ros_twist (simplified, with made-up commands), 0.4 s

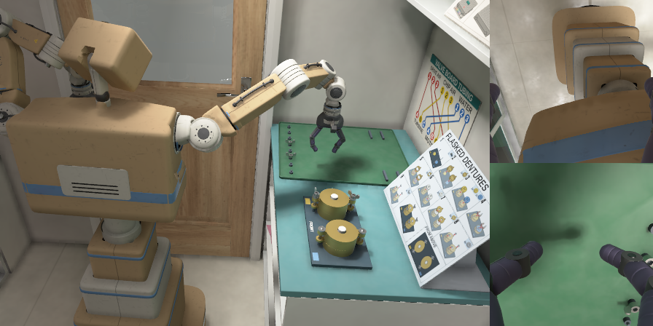R 314 -677 92, -1 0 -100, 0 100 0, 51, tips 0 -34 146, 0 34 147. L 185 129 172, 0 0 -100, 0 -100 0, 126, tips 0 75 146, 0 -74 147. Base. Camera -968 -436 895, 82 3 -57, 7 -100 4

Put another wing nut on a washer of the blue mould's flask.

right_twist: {linear: {x: 0.134, y: 0.063, z: -0.032}, angular: {x: 0.00, y: 0.00, z: 0.00}}
right_gripper: {position: 0.051}
right_thumb: {thumb_x: 0.000, thumb_y: 0.000, thumb_z: 0.000}
right_index: {index_x: 0.000, index_y: 0.000, index_z: 0.000}
left_twist: {linear: {x: 0.000, y: 0.000, z: 0.000}, angular: {x: 0.00, y: 0.00, z: 0.00}}
left_gripper: {position: 0.126}
left_thumb: {thumb_x: 0.000, thumb_y: 0.000, thumb_z: 0.000}
left_index: {index_x: 0.000, index_y: 0.000, index_z: 0.000}
cmd_vel: {linear: {x: 0.000, y: 0.000}, angular: {z: 0.000}}
